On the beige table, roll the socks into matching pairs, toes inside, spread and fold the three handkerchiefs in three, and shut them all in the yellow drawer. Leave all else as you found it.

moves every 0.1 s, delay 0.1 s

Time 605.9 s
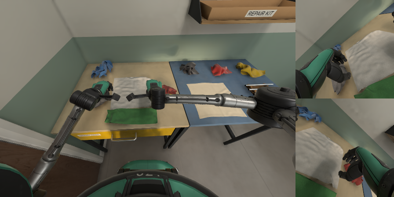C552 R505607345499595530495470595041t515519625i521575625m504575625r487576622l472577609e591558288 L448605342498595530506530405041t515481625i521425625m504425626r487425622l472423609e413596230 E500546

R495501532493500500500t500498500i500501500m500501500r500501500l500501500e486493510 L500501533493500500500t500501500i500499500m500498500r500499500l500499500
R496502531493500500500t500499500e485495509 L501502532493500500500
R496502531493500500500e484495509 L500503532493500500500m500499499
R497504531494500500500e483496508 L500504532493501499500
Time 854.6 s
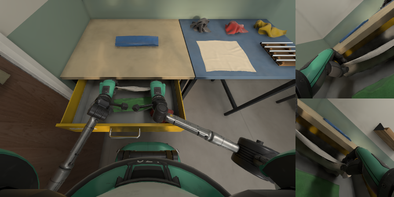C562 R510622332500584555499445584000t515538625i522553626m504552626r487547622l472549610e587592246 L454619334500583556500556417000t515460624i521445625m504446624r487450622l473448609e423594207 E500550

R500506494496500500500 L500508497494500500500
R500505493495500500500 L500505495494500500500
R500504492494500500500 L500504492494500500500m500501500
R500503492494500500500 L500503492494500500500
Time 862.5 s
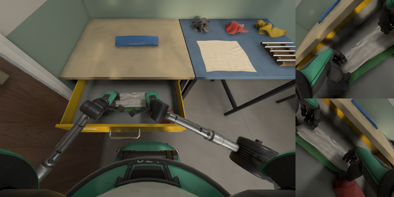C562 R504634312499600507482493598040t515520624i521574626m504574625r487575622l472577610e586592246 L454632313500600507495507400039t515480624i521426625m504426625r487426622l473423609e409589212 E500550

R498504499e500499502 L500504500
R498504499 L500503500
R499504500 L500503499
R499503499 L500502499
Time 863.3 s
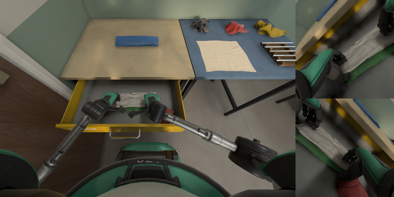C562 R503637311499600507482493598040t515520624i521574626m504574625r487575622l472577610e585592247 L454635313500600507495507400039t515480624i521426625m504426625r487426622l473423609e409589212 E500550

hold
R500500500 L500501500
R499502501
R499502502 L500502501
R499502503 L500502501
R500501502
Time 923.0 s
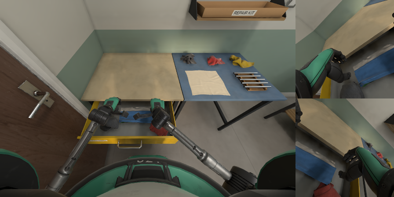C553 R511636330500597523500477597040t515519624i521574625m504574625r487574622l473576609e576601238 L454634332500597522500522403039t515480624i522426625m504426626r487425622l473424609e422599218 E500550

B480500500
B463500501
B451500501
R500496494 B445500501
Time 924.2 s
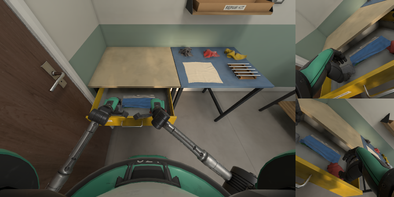C554 R511636329500597523500477597040t515519624i521574625m504574625r487574622l473576609e576601237 L454634331500597522500522403039t515480624i522426625m504426626r487425622l473424609e422599217 E500550

hold
hold
hold
hold
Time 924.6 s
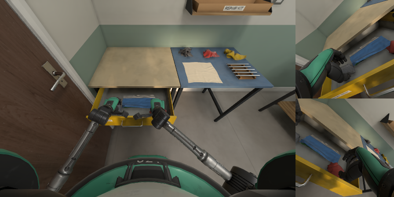C553 R511636330500597523500477597040t515519624i521574625m504574625r487574622l473576609e576601238 L454634332500597523500523403039t515480624i522426625m504426626r487425622l473424609e422599218 E500550

hold
hold
R504500490502498500500t500501500r500498500l500498500
R508502482504495500500t501507500i500497500m500498500r500495499l500495500
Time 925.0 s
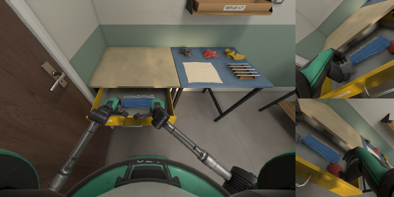C553 R511636330500597523500477597040t515519624i521574625m504574625r487574622l473576609e576601238 L454634332500597523500523403039t515480624i522426625m504426626r487425622l473424609e422599218 E500550

R511503477506494500500t500502500i500498500r500497499l500499500
R511503478506494501500t500504500i500496500m500495500r500494500l500496500
R510504478506494501500t500503500i500496500m500495500l500496500
R510505479505494501500t500503500i500496500m500495500r500495500
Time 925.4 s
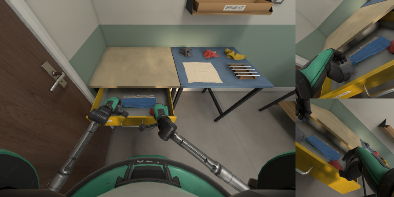C553 R515637321497595531492469595032t515524624i521571625m504571625r487569622l473572609e585599230 L454634332500597523500523403039t515480624i522426625m504426626r487425622l473424609e422599218 E500550

R511506479505494500500t500503500i500496500m500495500r500496500l500495500
R512506479505494501500t500503500i500496500m500495500r500495500l500495500
R513507479505494501500t500503500i500496500m500495500l500495500
R512508480505494501500t500506500i500496500m500495500r500495500l500494500e521484486
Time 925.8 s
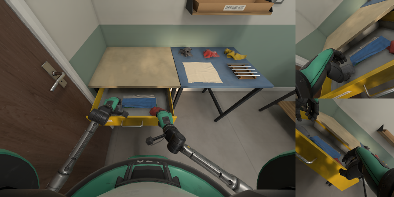C553 R520639313493593537484462591022t516527624i521565625m504564625r487563622l473566610e594594222 L454634332500597523500523403039t515480624i522426625m504426626r487425622l473424609e422599218 E500550

R510509484505494501500t499504500i500496500m500495500
R508511488504495501500t499504500i500496500m500495500r500497500l500496500
R506512494504497501500t500504500i500496500r500498500
R504514498504499501500t500504500i500496500m500497500r500498500l500498500
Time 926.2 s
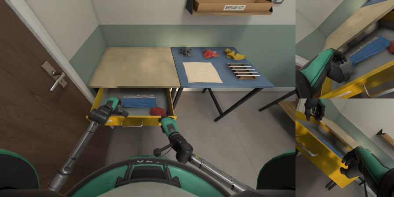C553 R523643307489590542477456587012t515532624i521561625m504558625r487558622l472560610e601588217 L454634332500597523500523403039t515480624i522426625m504426626r487425622l473424609e422599218 E500550

R502516500504500501500t500504500i500496500
R502518500503500501500t500505498i500497499m500498499r500495500l500495500
R501520500503500501500t501514495i499493497m500495498r500494500l500495500
R501522501504500501500t500503500i500496500m500495500l500495500
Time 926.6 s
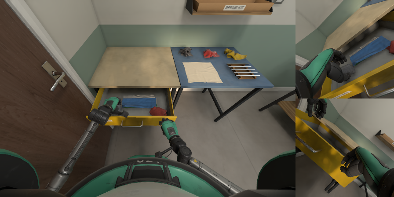C553 R525650307487587547478451585002t515538623i521556625m504555625r487555622l472556610e599589213 L454634332500597523500523403039t515480624i522426625m504426626r487425622l473424609e422599218 E500550

R501524501504500501500t500498502i500499501m500497501
R501523501503500501500t500497502i500498501m500498501
R500515501t500502501i500497500
R500506501t500504500i500497500
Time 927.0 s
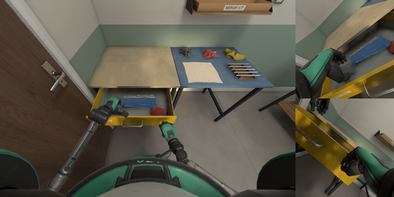C553 R525659307486585551478447582000t515540624i521553625m504551625r487551622l472553610e594592212 L454634332500597523500523403039t515480624i522426625m504426626r487425622l473424609e422599218 E500550

Rt501507498i500496499m500498499
Rt502517493i499490496m500495498
R500499500t502518492i499489495
Rt501508497i500494498m501498499
R500500502t501501500i500497499m501500500
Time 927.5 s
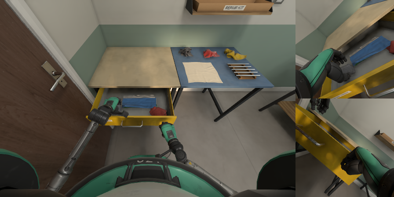C553 R525659308486585551478447582000t515544623i521552625m503549625r487551622l472553610e593592212 L454634332500597523500523403039t515480624i522426625m504426626r487425622l473424609e422599218 E500550

R500500505i500498499
R500500508t500501499
R500500508
R500500508
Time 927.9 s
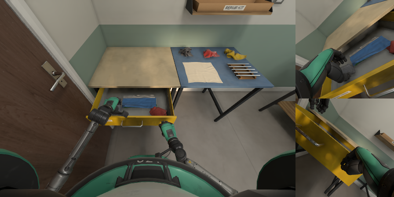C553 R525659309486585551478447582000t515542624i521552625m504550625r487551622l472553610e592593213 L454634332500597523500523403039t515480624i522426625m504426626r487425622l473424609e422599218 E500550

R500500508
R500500508
R500500507501500500500
R500500507501501500500
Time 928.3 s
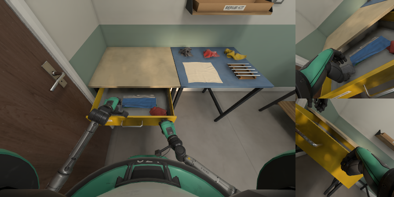C553 R525660313486585551478447582000t515542623i521552625m504549625r487551622l472553610e592594215 L454634332500597523500523403039t515480624i522426625m504426626r487425622l473424609e422599218 E500550

R500500507
R500500507
R500500506501500500500e500501506
R500500507501501500500t501503500i499497500e500501507
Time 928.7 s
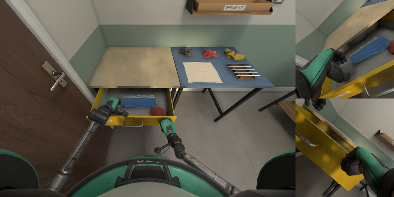C553 R525660315487584552479446582000t515542623i521552625m504549625r487550621l472553610e590595216 L454634332500597523500523403039t515480624i522426625m504426626r487425622l473424609e422599218 E500550

R501500509i499497499e498502506
R501500512501501500500
R500501513501502500500t500504499
R500501514502503501500i500497499
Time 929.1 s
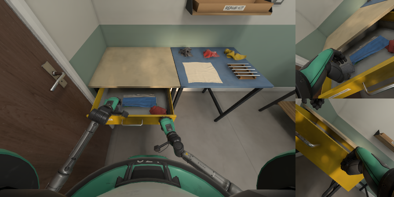C553 R525660318487584553480445581000t515542624i521552626m505549625r488550621l472553610e590595219 L454634332500597523500523403039t515480624i522426625m504426626r487425622l473424609e422599218 E500550

R500501516502503501500
R501501518502503501500
R501501519502503500500
R501501520502503500500
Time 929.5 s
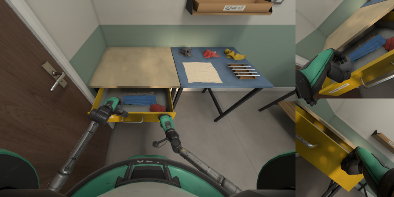C553 R525660324489582556484442580000t515542624i521552626m504549625r488550621l472553610e586598222 L454634332500597523500523403039t515480624i522426625m504426626r487425622l473424609e422599218 E500550

R500501521502503500500
R500501522503503501500
R501502522503503501500t500503499i500497499
R501502522502503500500
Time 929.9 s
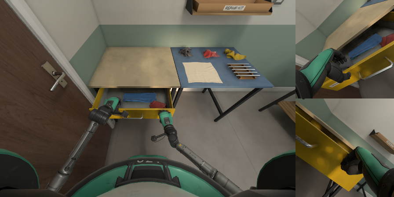C553 R525661332491580560487440579000t515542624i521552626m505548624r488550621l472553610e582600226 L454634332500597523500523403039t515480624i522426625m504426626r487425622l473424609e422599218 E500550

R500501521502503500500
R500501520502502500500
R500501520502502500500
R501502520502501500500
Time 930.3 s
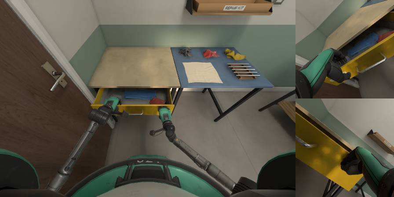C553 R525661340493577563491437577000t515542624i521552626m505548624r487551622l472553610e578601232 L454634332500597523500523403039t515480624i522426625m504426626r487425622l473424609e422599218 E500550

R501502520502501501500
R500501521
R500501521501501500500
R500501521501501500500
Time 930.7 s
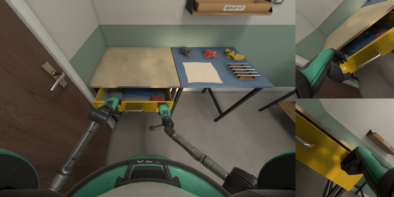C553 R525662348493576565492435575000t515542624i521552626m505548624r487551622l472553610e575602238 L454634332500597523500523403039t515480624i522426625m504426626r487425622l473424609e422599218 E500550

R500502521502502500500
R500501521
R500501521502501500500
R500501520502501500500
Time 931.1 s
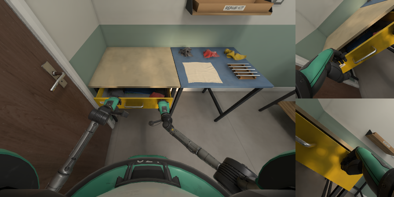C553 R525662356495574567494433574000t515542624i521552626m505548624r487551622l472553610e572601246 L454634332500597523500523403039t515480624i522426625m504426626r487425622l473424609e422599218 E500550

R500501520
R500501519501501500500
R500502518501501500500
R500502517502502500500
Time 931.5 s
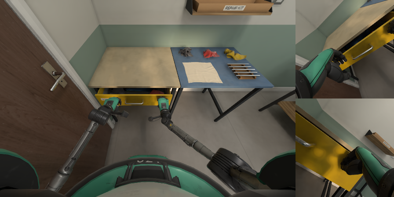C553 R525662364495572569495431572000t515542624i521552626m505548624r487551622l472553610e568600253 L454634332500597523500523403039t515480624i522426625m504426626r487425622l473424609e422599218 E500550

R500501516
R500500515501501500500
R500500514
R501500513
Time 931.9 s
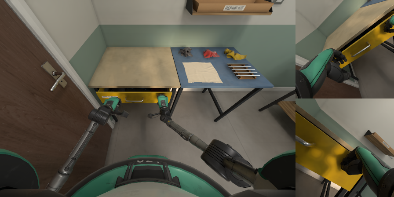C553 R525662370497571571496429571000t515542624i521552626m505548624r487551622l472553610e564598260 L454634332500597523500523403039t515480624i522426625m504426626r487425622l473424609e422599218 E500550

R501500511
R500500509
hold
hold
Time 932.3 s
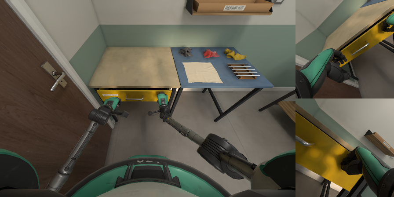C553 R525662375497570571497429570000t515542624i521552626m505548624r487551622l472553610e561596264 L454634332500597523500523403039t515480624i522426625m504426626r487425622l473424609e422599218 E500550

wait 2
R500500502
R500500505
R500500506
R500500507
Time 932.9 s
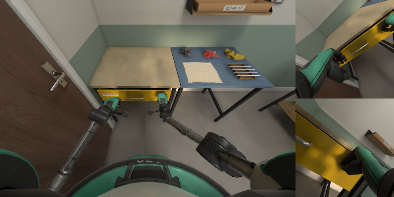C553 R525662376497570571496429570000t515542624i521552626m505548624r487551622l472553610e560596265 L454634332500597523500523403039t515480624i522426625m504426626r487425622l473424609e422599218 E500550

R500500507
R500500507
R500500506
R500500506
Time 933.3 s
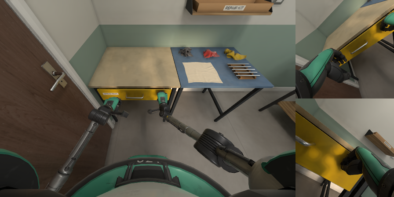C553 R525662378497570571497429570000t515542624i521552626m505548624r487551622l472553610e558594268 L454634332500597523500523403039t515480624i522426625m504426626r487425622l473424609e422599218 E500550

R500500506
R500500506
hold
hold
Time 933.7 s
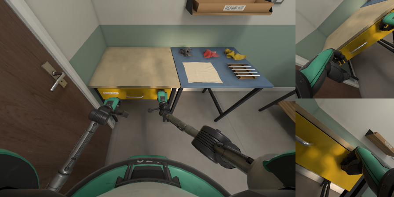C553 R525662380497570571496429570000t515542624i521552626m505548624r487551622l472553610e556593270 L454634332500597523500523403039t515480624i522426625m504426626r487425622l473424609e422599218 E500550

R500500501
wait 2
R500500502
R500500504
hold
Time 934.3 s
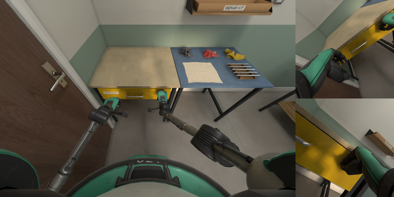C553 R525662381497570571496429570000t515542624i521552626m505548624r487551622l472553610e556592271 L454634332500597523500523403039t515480624i522426625m504426626r487425622l473424609e422599218 E500550

hold
hold
R500500502
R500500504
hold
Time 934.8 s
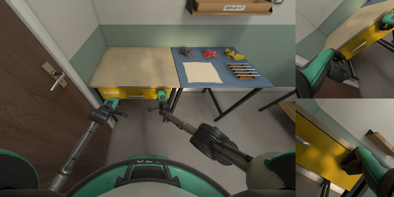C553 R525662381497570571497429570000t515542624i521552626m505548624r487551622l472553610e555592272 L454634332500597523500523403039t515480624i522426625m504426626r487425622l473424609e422599218 E500550

hold
hold
hold
R500500503
R500500504
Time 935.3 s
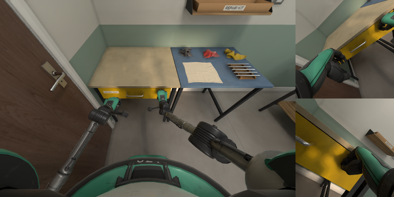C553 R525662382497570571497429570000t515542624i521552626m504548624r487551622l472553610e554591273 L454634332500597523500523403039t515480624i522426625m504426626r487425622l473424609e422599218 E500550

hold
R500500502
hold
hold
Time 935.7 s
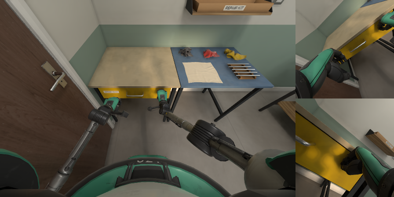C553 R525662383497570571496429570000t515542624i521552626m505548624r487551622l472553610e552590274 L454634332500597523500523403039t515480624i522426625m504426626r487425622l473424609e422599218 E500550

R500500502
R500500504
hold
Rt500504499
